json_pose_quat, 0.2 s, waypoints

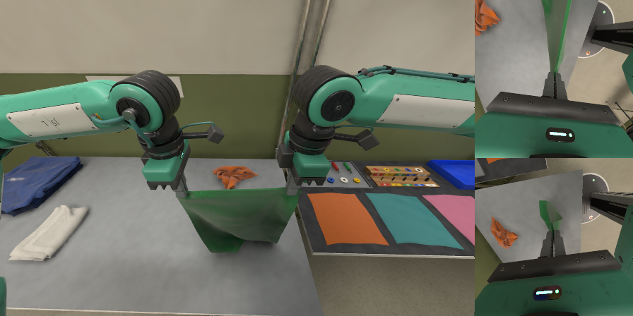R 374 -124 1193, -1 0 -100, -100 0 1, 4. L 371 128 1188, 0 0 -100, -100 0 0, 3. Base. Head 0 40. Camera 141 0 1481, 76 0 -64, 0 -100 0
{"right": {"position": [0.374, -0.124, 1.193], "rotation": [0.001, 0.709, -0.706, -0.004], "gripper": 0.004}, "left": {"position": [0.371, 0.128, 1.188], "rotation": [0.001, -0.707, 0.707, -0.002], "gripper": 0.003}, "base": [0.000, 0.000, 0.000], "head": [0.001, 0.697]}

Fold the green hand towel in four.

{"right": {"position": [0.374, -0.125, 1.215], "rotation": [0.002, 0.711, -0.703, -0.004], "gripper": 0.006}, "left": {"position": [0.370, 0.128, 1.209], "rotation": [0.001, -0.713, 0.701, -0.001], "gripper": 0.000}, "base": [0.000, -0.001, 0.000], "head": [-0.004, 0.697]}
